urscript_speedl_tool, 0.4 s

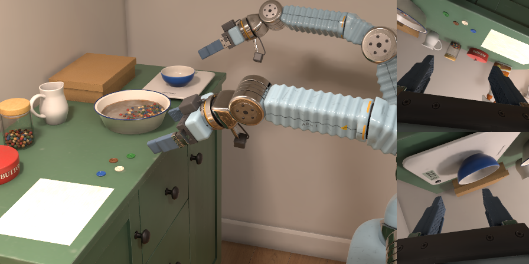R 14 612 1815, -86 50 7, -20 -20 -96, 65. L -74 573 1202, -74 49 46, -38 26 -89, 94. Camera 717, -1 43 90, 100 1 0

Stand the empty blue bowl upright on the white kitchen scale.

speedl(in_tool([0.031, 0.022, -0.111, -0.01, -0.01, -0.01]), a=5) # right
rq_move(0) # right
speedl(in_tool([0.000, 0.000, 0.000, 0.00, 0.00, 0.00]), a=5) # left
rq_move(0) # left
